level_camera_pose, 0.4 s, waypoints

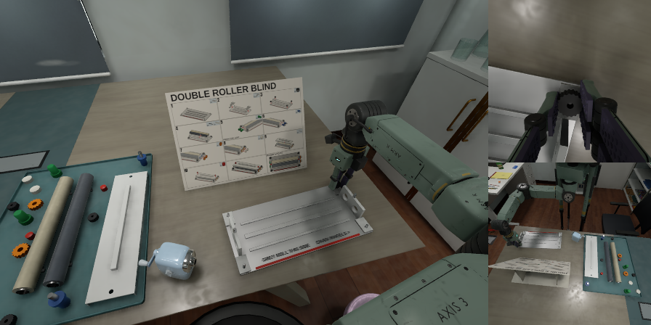R 290 558 475, 0 100 0, 87 0 50, 22. Base. Head 2 45. Camera 1341, 0 70 71, 100 0 0
R572640369500600500587500550022 B500500500 E500500

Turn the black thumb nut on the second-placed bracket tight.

R572639369500600500592500539037 E501500
